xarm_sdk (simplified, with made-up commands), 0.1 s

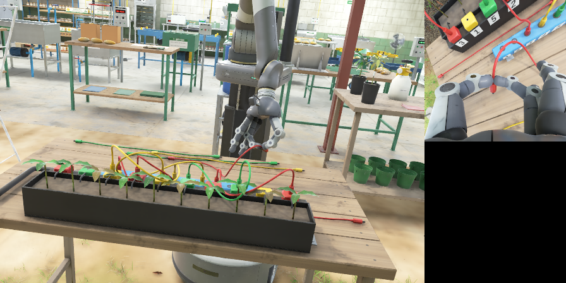R 522 249 149, 49 17 -85, -19 -93 -30, 0, tips 0 -17 158, 30 94 176, 0 6 160, -30 96 176. Base. Camera 1640 534 572, -87 -36 -34, -41 91 9
arm.set_servo_cartesian([521.8, 249.3, 148.8, -160.9, -25.4, -20.2])
arm.set_gripper_position(0)
arm.move_thumb(0.0, -16.7, 157.8)
arm.move_index(30.3, 94.2, 176.3)
arm.move_middle(0.0, 6.5, 159.9)
arm.move_ring(-30.3, 95.5, 176.2)
base.move(0.0, 0.0, 0.0)

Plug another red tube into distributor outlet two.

arm.set_servo_cartesian([544.7, 232.0, 151.1, -162.2, -34.9, -21.0])
arm.move_thumb(0.0, -8.5, 153.3)
arm.move_index(30.3, 94.1, 176.3)
arm.move_middle(0.0, -7.1, 152.0)
arm.move_ring(-30.3, 95.5, 176.0)
